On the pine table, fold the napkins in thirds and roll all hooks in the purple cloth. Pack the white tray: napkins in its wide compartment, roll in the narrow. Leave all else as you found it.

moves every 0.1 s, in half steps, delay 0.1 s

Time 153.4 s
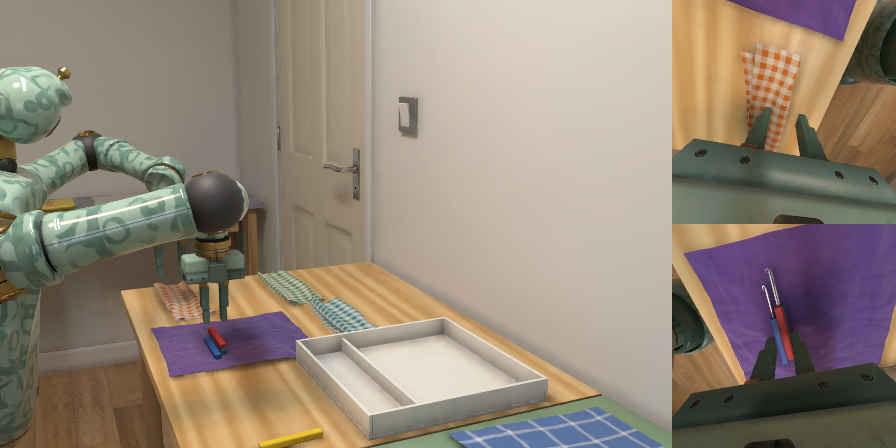C512 R442613575500600500592500539022e455544505 L408607629500600500408500461035e353543674

R515496473500512500500
R521496461500516500500
R526496452499520498503
R532496443499524498500
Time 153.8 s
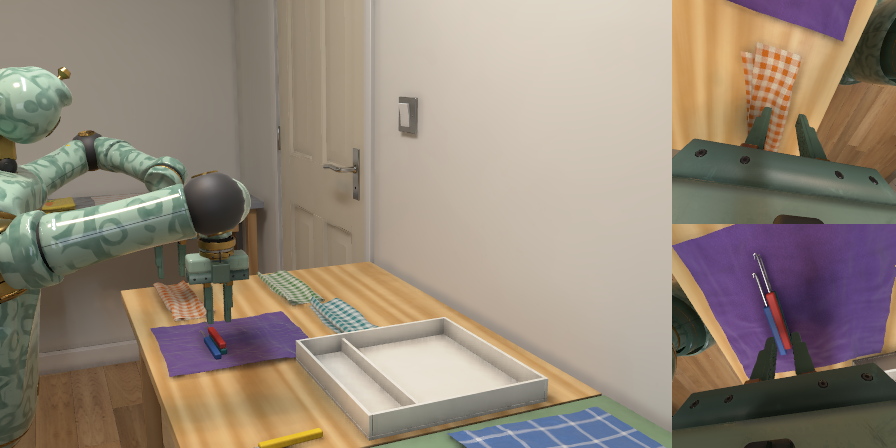C512 R446613568500600500595500530022e456543497 L408607629500600500408500461035e353543674

R535496437500528500500
R537496431500532500500
R541496425500534500500
R546496422499536498500
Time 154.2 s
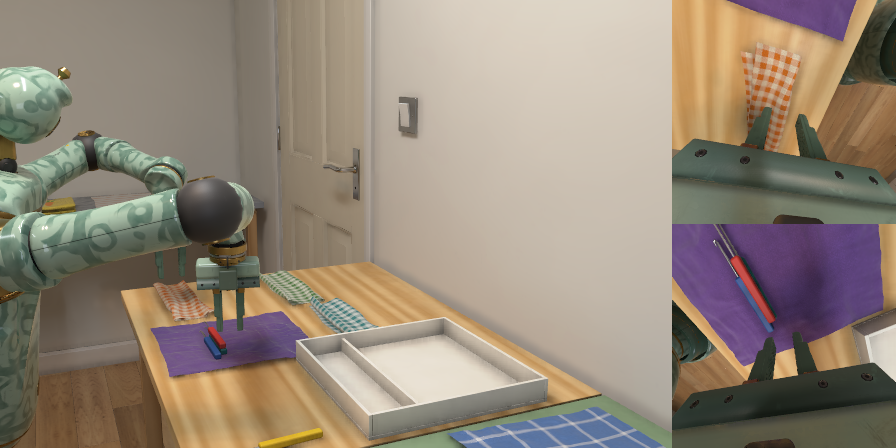C512 R454612555500600500600500508025e456544482 L408607629500600500408500461035e352543674

R546498419497536500500
R548498415497538500500
R549498414500538500503
R549496414500540500500
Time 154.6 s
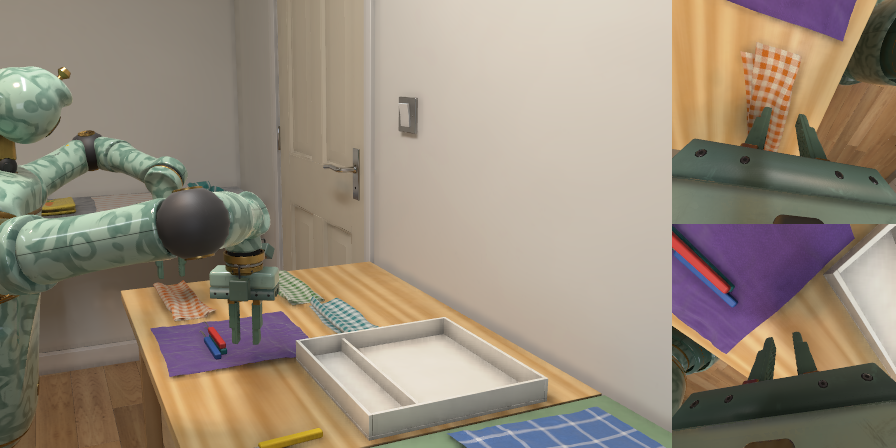C512 R464612537500600500598500481026e453545465 L408607629500600500408500461035e352543674

R549496414499540498500
R549498416497540500500
R548498418497540500500
R546498419499538498500
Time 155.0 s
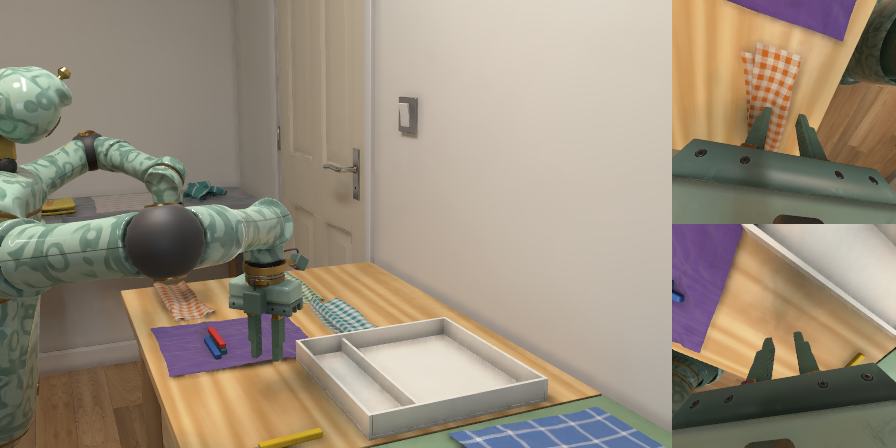C512 R474611519499600500588501453028e447547452 L408607629500600500408500461035e352543674

R544498423499536498500
R542498430499534498500
R540498434497532500500
R536498442497530500500e485498481
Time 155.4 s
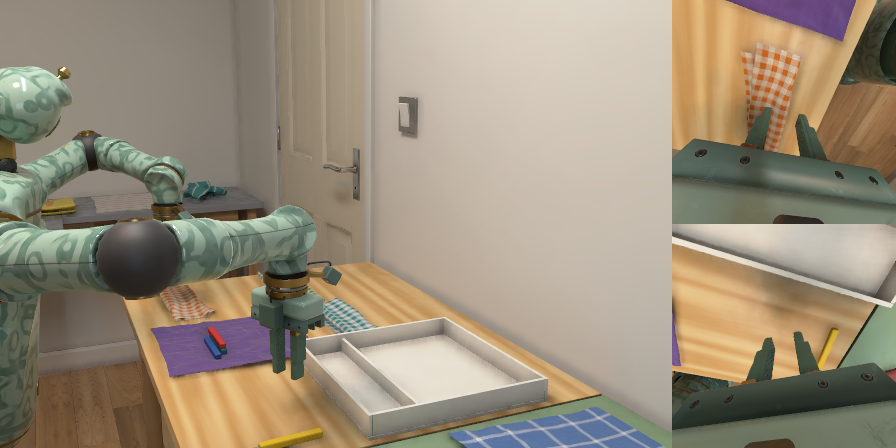C512 R484611503500600500573500432028e443549444 L408607629500600500408500461035e352543674

R531498448500528500503
R527498459500524500500
R520500467499520498500
R517502477499516498500
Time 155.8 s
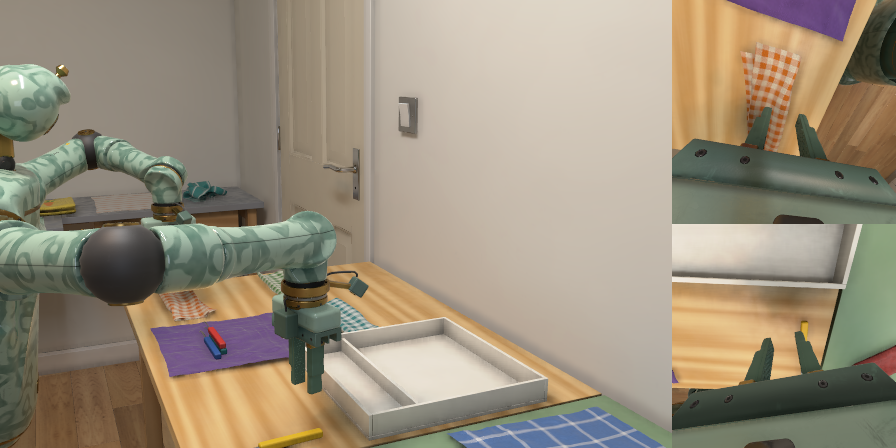C512 R490611493499600500558501419031e441549441 L408607628500600500408500461035e353542673

R514506482499514498500
R511512484500512500500
R510518487500512500500
R509522488500510500500
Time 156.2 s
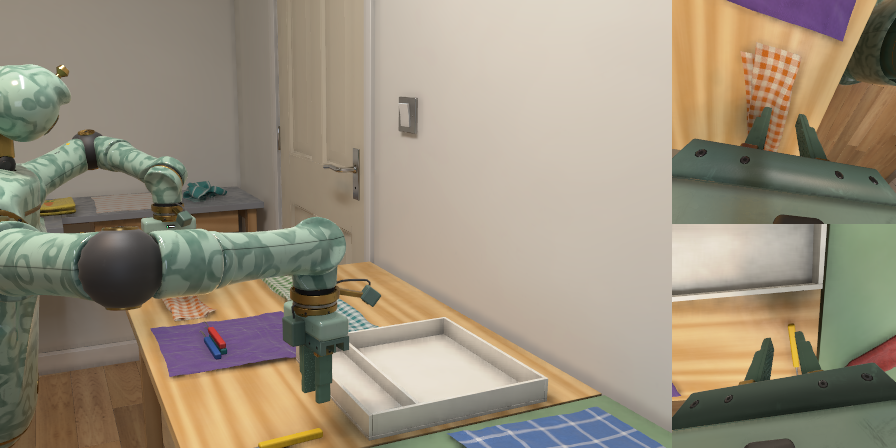C512 R493613489500600500550500413031e441551441 L408607629500600500408500461035e353542673

R507522492499508498500
R505516496499506498500
hold
hold
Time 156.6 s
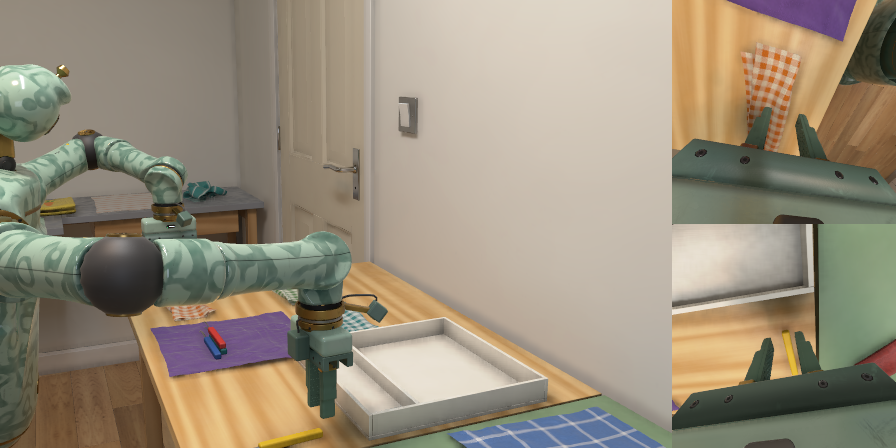C512 R494617488500600499545499411031e441552441 L408607629500600500408500461035e352542673

R497498500
R497500500500500500495
R500510500
R503526498
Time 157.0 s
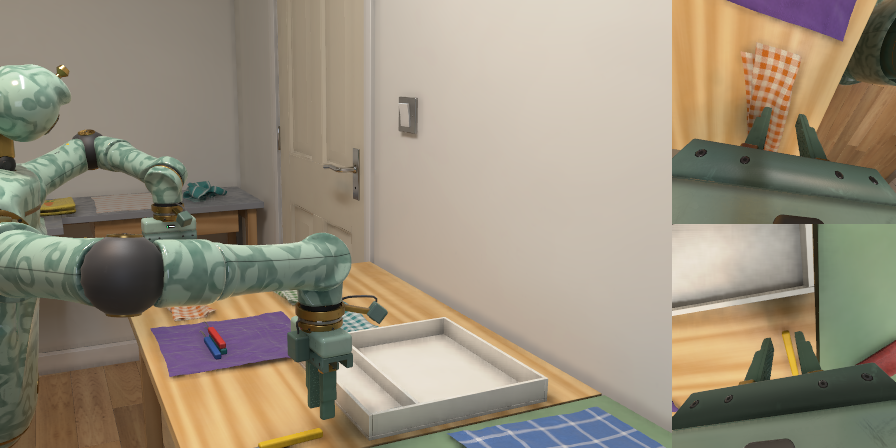C512 R494617488500600499545499411026e441552441 L408607629500600500408500461035e352542673

R503532498502502499500
R503530498
R500522497
R500516497
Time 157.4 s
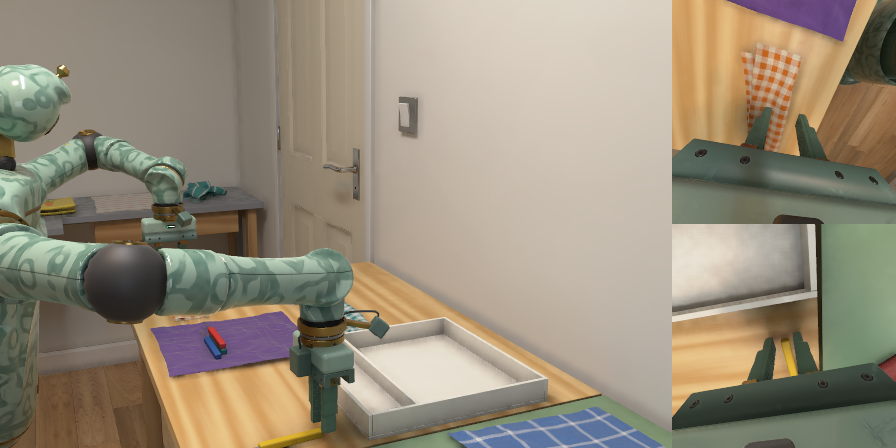C512 R495624487500600500544500410026e442555441 L408607629500600500408500461035e353542673

R502508499
hold
hold
R497498500500500500495
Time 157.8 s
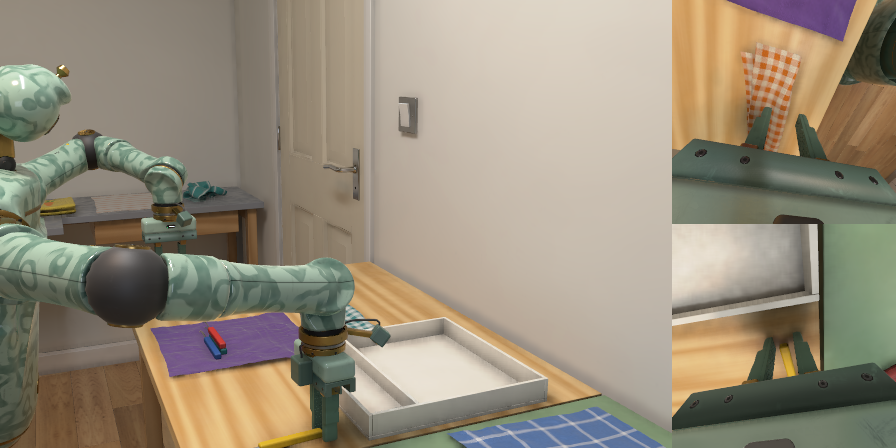C512 R496626487500600500544500410026e442555442 L408607629500600500408500461035e353542673

hold
R500498500500500500495
hold
R500500500500500500496
